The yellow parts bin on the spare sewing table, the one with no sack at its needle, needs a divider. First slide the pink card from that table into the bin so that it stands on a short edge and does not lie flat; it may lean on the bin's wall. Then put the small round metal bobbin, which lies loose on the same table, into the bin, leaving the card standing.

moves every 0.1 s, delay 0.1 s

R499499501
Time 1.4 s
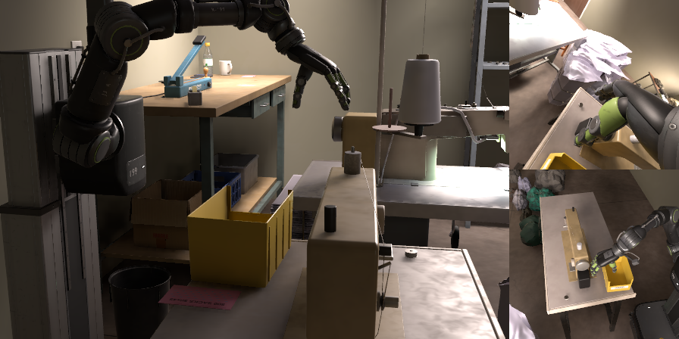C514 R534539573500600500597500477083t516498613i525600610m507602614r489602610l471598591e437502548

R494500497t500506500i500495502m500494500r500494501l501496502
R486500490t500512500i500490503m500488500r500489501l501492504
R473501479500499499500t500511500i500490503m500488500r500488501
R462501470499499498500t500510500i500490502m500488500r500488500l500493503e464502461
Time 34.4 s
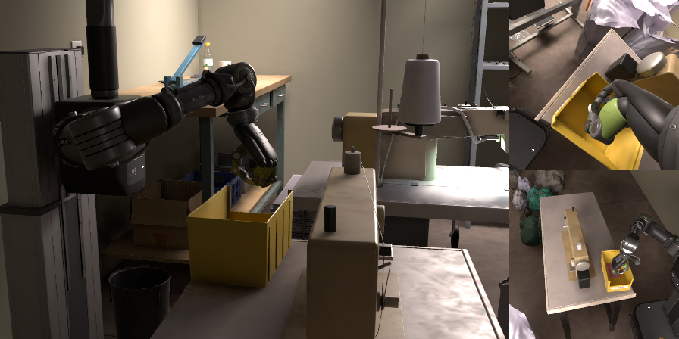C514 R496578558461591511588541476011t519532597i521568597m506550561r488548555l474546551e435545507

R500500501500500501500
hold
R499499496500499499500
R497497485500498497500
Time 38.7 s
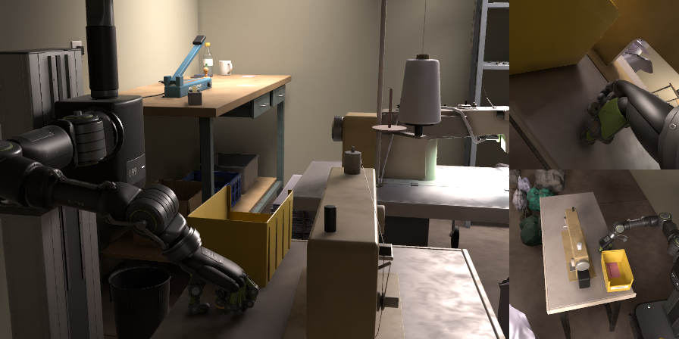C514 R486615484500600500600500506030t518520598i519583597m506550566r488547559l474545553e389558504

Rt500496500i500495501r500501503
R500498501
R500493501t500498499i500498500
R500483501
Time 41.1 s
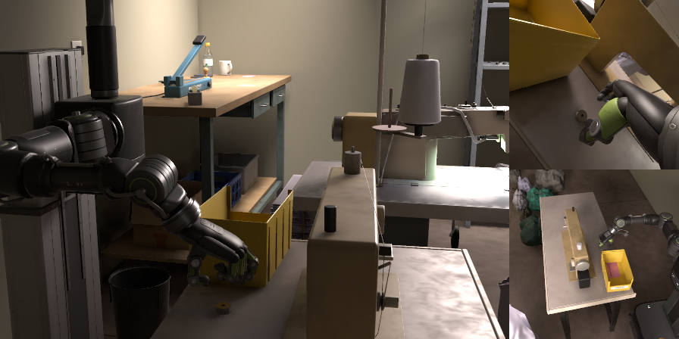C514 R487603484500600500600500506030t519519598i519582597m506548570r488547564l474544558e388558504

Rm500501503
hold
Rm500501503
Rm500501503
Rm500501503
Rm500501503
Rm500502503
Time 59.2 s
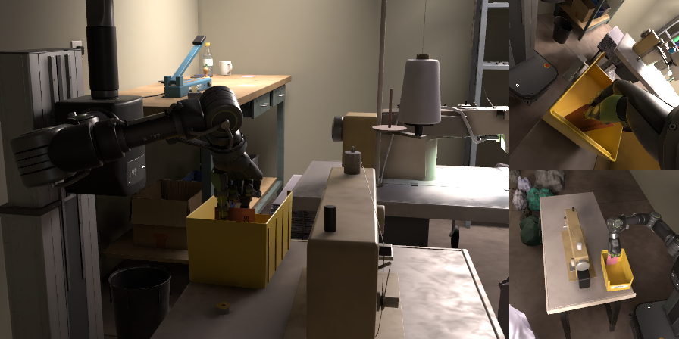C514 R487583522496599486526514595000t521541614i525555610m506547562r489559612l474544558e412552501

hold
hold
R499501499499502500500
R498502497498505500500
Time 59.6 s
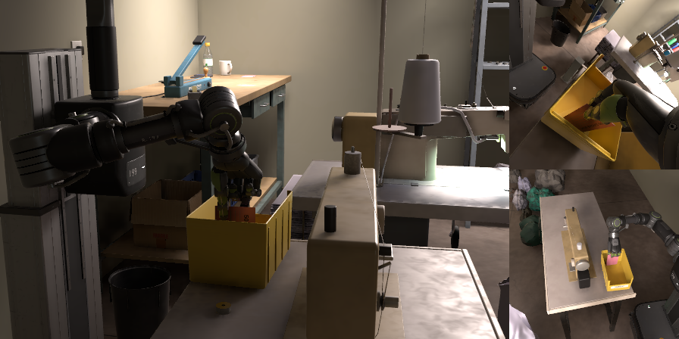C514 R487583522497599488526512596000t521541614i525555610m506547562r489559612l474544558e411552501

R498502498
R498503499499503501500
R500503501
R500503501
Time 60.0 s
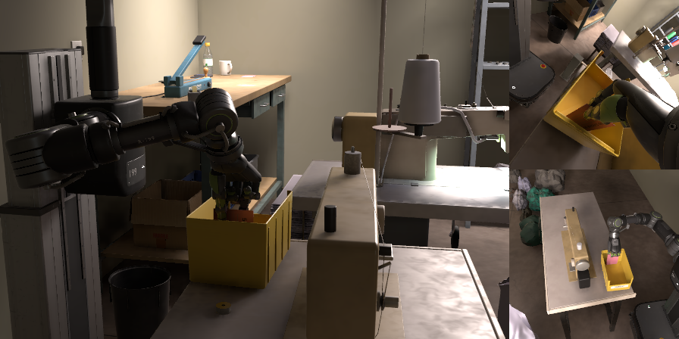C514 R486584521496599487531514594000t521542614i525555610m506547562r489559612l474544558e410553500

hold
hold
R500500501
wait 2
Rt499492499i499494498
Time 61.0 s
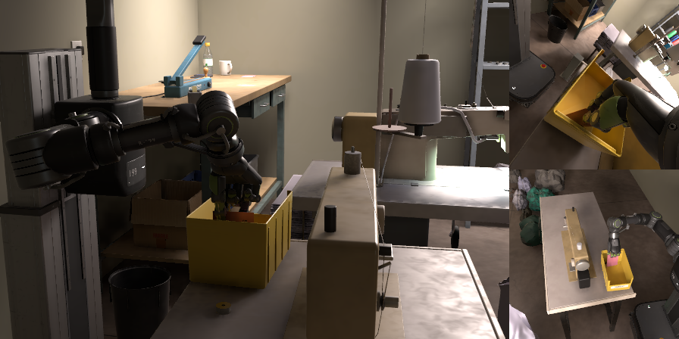C514 R486585521495599487531514594000t519534613i523549608m506547562r489558611l474544558e410553500

Rt499496502i499499500
Rt501507501i501507503
Ri501508504
hold
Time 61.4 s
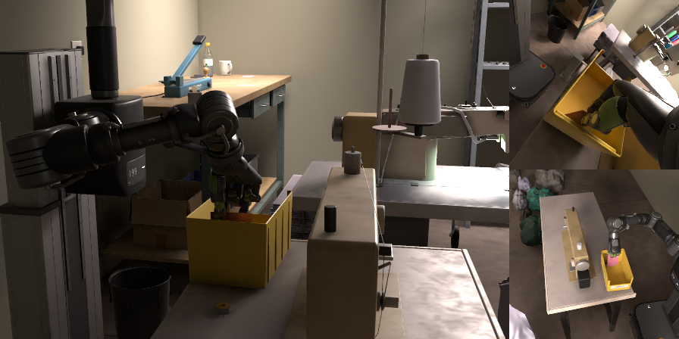C514 R486585521495599487531514594001t519531614i523550609m506547562r489559611l474544558e410553500

Rt501504500i501503501
hold
hold
hold
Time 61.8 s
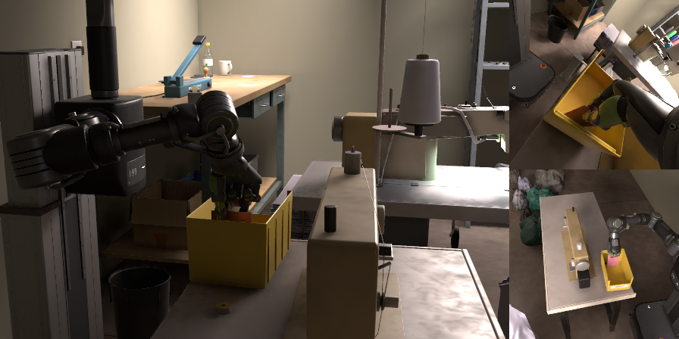C514 R486585521495599487531514594000t520537614i524554610m506547562r489559611l474544558e410553500

hold
Rt500503500
hold
hold
Rt501503500
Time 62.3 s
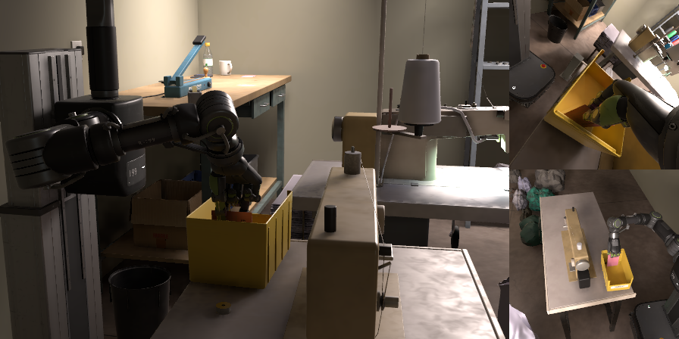C514 R486585521495599487531514594000t520538614i524555611m506547562r489559611l474544558e410553500

Rt501504500i500499500
Rt501505499
Rt501506498i500498499
Rt501506498
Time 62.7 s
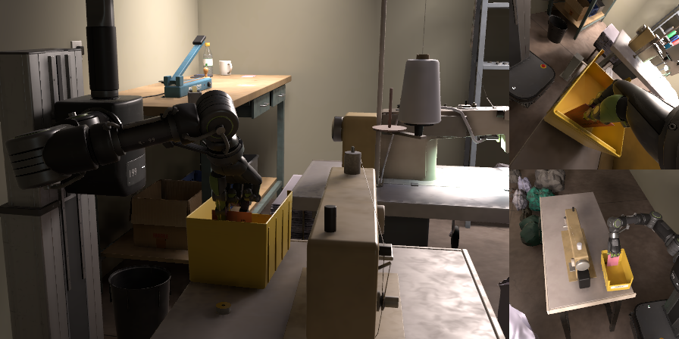C514 R486585521495599487531514594000t521540614i525556611m506547562r489559611l474544558e410553500

Rt501505497i500499499
Ri499496498
Rt500502498i498494498
hold
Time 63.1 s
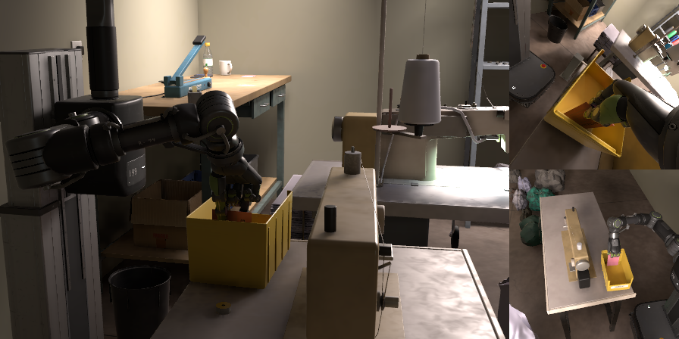C514 R486585521495599487531514594000t521542613i525556611m506547562r489559611l474544558e410553500

hold
R500498501497502500500
R500497501494503501500
R500497502491503503500
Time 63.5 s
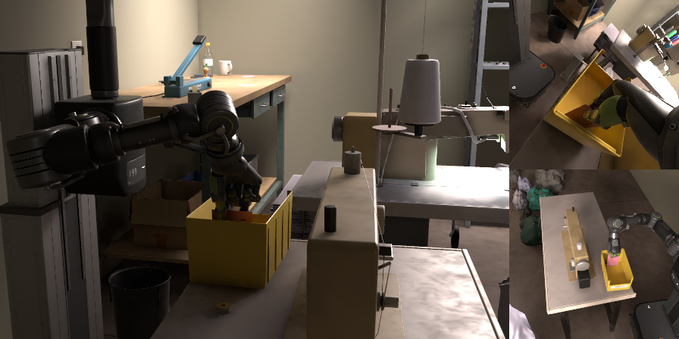C514 R486585521495599487531514594000t520539613i523554610m506547562r489559611l474544558e410553500

R500498502490501504500
R500499501493500503500
hold
hold
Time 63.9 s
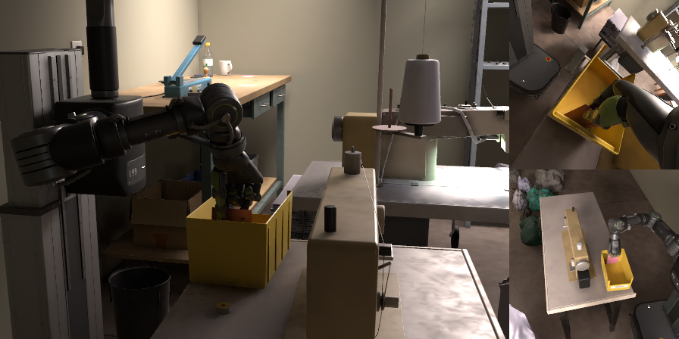C514 R486584521491596475533527590000t520539613i523554610m506547562r489559611l474544558e412552501

R500500501
hold
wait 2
R500500500501500499500
R499502500502500499500
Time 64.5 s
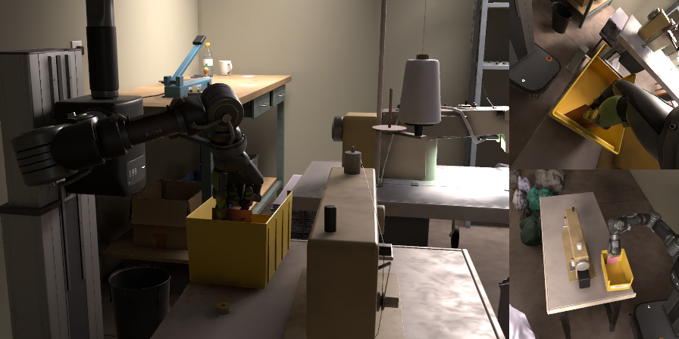C514 R486584521491596475533527590000t520539613i523554610m506547562r489559611l474544558e412552501

R499504500
R500504501
R500502501
R500501501
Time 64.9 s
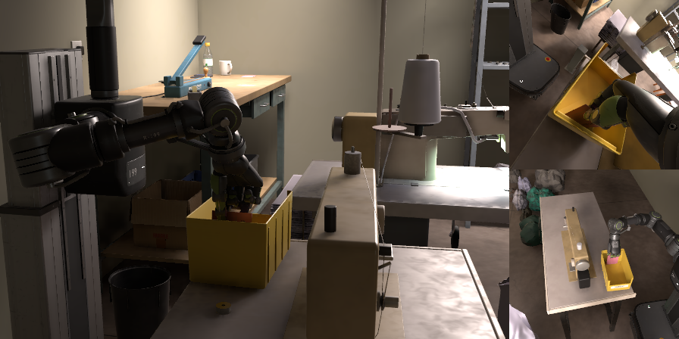C514 R486585521492597476533525591000t520539613i523554610m506547562r489559611l474544558e411552501

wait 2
Rt499496500i502502501
Rt499494500i502503501
Rt499493499i503503501
Rt500498500i501500500
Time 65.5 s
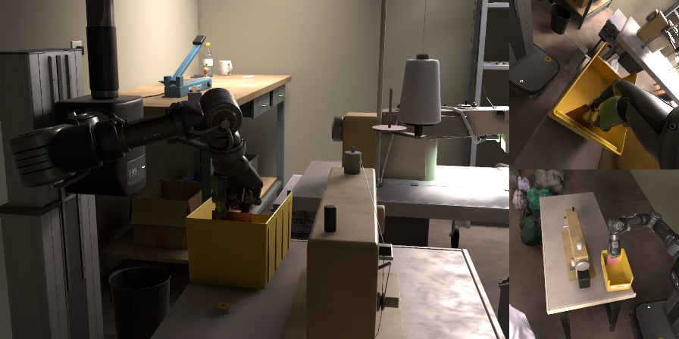C514 R486586521491597476533525591000t519535613i525556611m506547562r489559611l474544558e411552501

Rt500501501i499499500
hold
hold
hold
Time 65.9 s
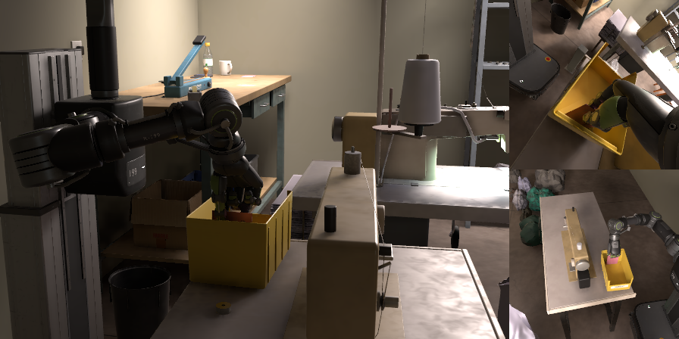C514 R486586521491597476533525591001t519535614i525556611m506547562r489559611l474544558e411552501

Rt500501500
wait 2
R500497501499500500500
R500494500497500501500
R499492500495500502500
R499492499493500502500
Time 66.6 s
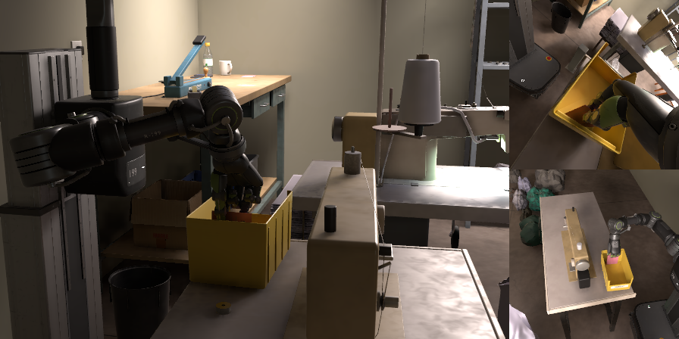C514 R486585520491596474533528590000t519536614i524555611m506547562r489559611l474544558e412552501

R499493499493500502500
R500494499494500502500
R499495498495500502500
R499495497496500502500
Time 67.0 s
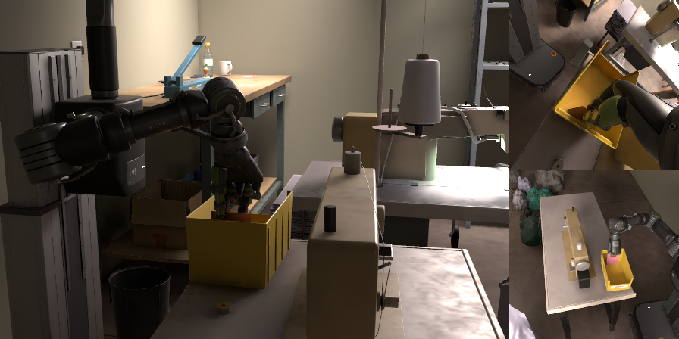C514 R486582519488593466532536588000t519536614i524555611m506547562r489559611l474544558e414550501

R499497496
R499498496
R498499496
R498499495
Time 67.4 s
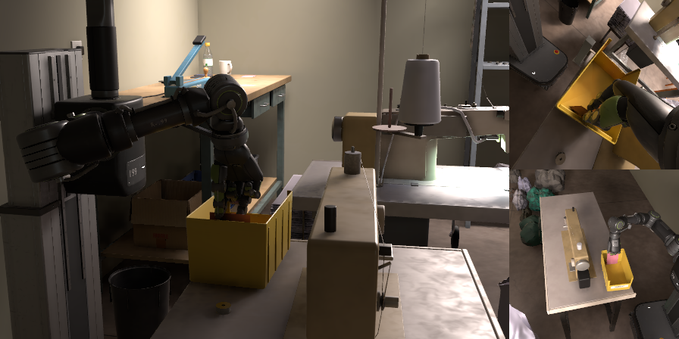C514 R485581517487592464532539587000t519536614i524555611m506547562r489559611l474544558e415550501

R498499495
R498499495
R498499496
R499499496
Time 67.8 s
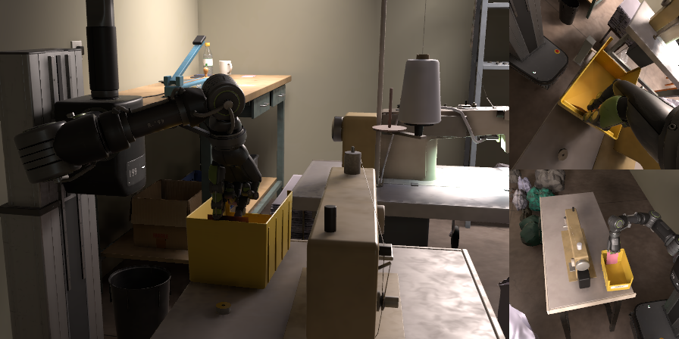C514 R485581515487592464532539587000t519536614i524555611m506547562r489559611l474544558e414550501

R499498496
R499496497
R499491498
R499486500502500499500
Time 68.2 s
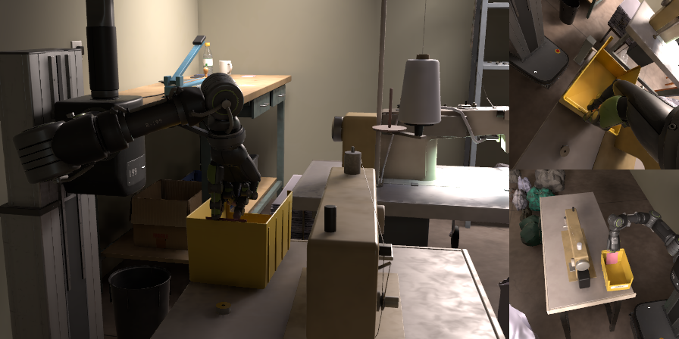C514 R484581513487592464532539587000t519536614i524555611m506547562r489559611l474544558e413550501

R499479500505500498500
R499475500507500497500
R500477500507500497500
R500483500506500498500
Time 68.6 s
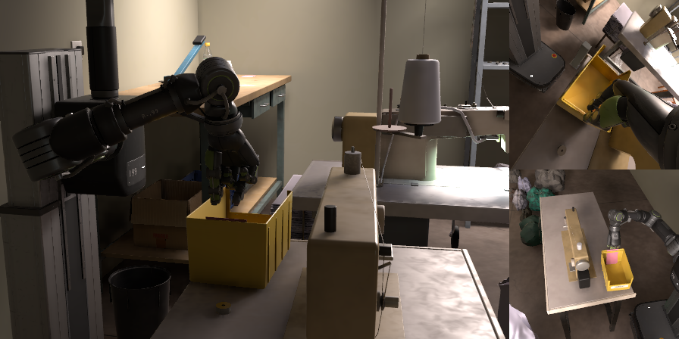C514 R484572513489595470533532589000t519536614i524555611m506547562r489559611l474544558e413549501

R500491501
R500496501
hold
hold
R500500495501504499500t497468499i498520501m500503508r499484485
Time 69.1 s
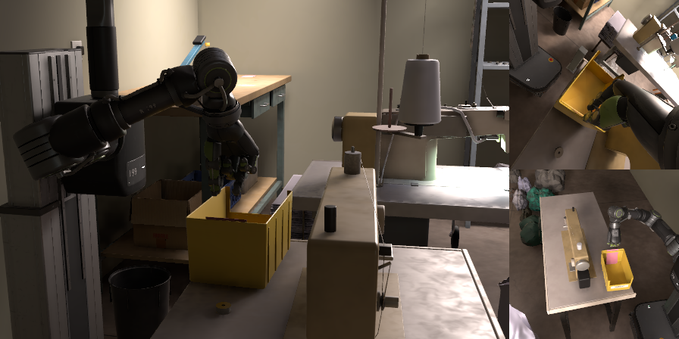C514 R484569513491596474533528590000t519536614i524555611m506547562r489559611l474544558e414548501

R500501489502508498500t497472498i495527493r499482465
R500501481503513497500t498481492i495523485r500493456
R500502475503516496500t501500485i497511486
R500504469504518496500t501508486i498505493
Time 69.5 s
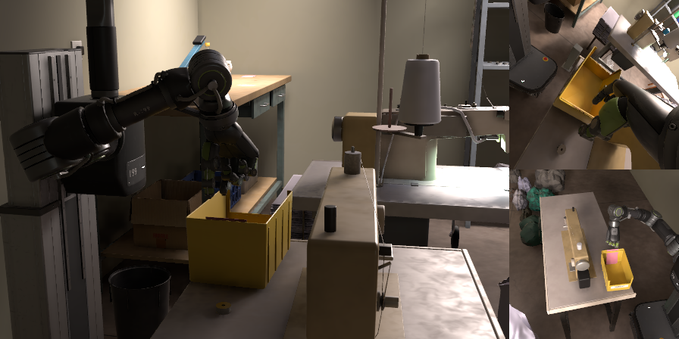C514 R484570510490597477540525588032t517513613i521574608m506549569r488540585l474544558e412549501

R500508464504518496500t501509490i500499498
R499513458504518496500t499500503i500495499
R498517454503518496500t500506503i502489498m500500498r500500498l500500499
R497520452503518496500t500503497i500499500m500500501r499500500l500501500
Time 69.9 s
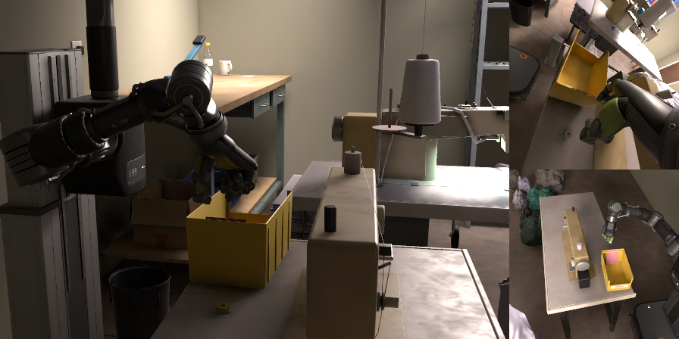C514 R484573495491599485563517576028t518520600i519579597m506550570r488547564l474544558e407551501

R497522454503518495500t502512492i501495499m500500499r500500499l500500499
R498527466503518495500t500494498i499505501m500500501r500500501l500500501
R498533478504518495500t500497500
R499539489504518496500
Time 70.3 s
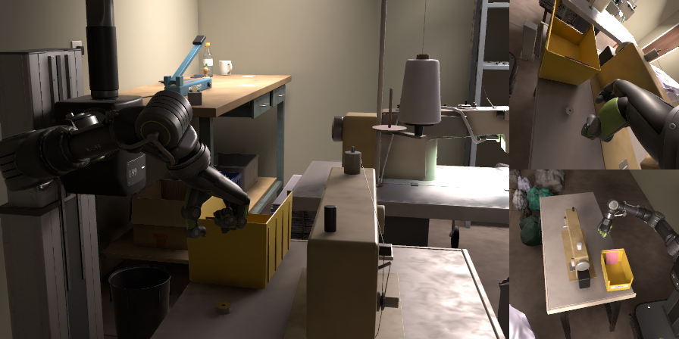C514 R483582478494600492581509558019t519526597i520574596m506550570r488547563l474544557e404554501

R499541494503518496500t500500499
R499541498503515496500
R499537499502511497500
R499529500501507498500
